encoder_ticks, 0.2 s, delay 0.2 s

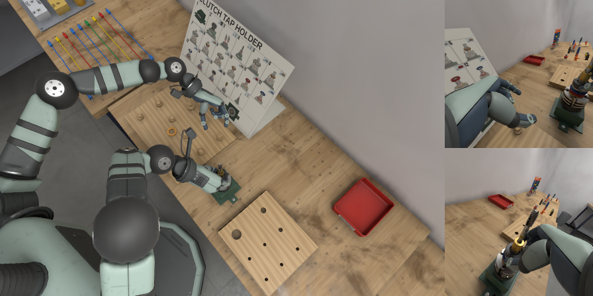R joints 143 -14 49 107 77 -27 107, 469 -104 135, 48 -3 -88, -6 -100 1, 18, tips 13 18 105, 13 62 105, 6 37 62, -8 34 55. L joints 110 21 50 64 -3 -51 -24, 583 9 137, -48 -52 -71, -73 68 0, 32, tips 13 -9 105, 13 -70 105, 5 -37 62, -9 -34 56. Torso joints 639. Base. Camera 325 -253 847, 28 26 -93, 63 -77 -3
3678,1890,2610,3263,2929,1739,3265,18,13,18,105,13,62,105,6,37,62,-8,34,55,3297,2287,2619,2773,2012,1465,1776,32,13,-9,105,13,-70,105,5,-37,62,-9,-34,56,639,0,0,2048

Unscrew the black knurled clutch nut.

3748,2068,2607,3513,2772,2064,3055,1,14,39,99,16,41,100,6,37,57,-8,34,52,3297,2286,2619,2772,2012,1465,1776,32,13,-9,105,12,-70,106,5,-37,62,-9,-34,56,639,0,0,2048
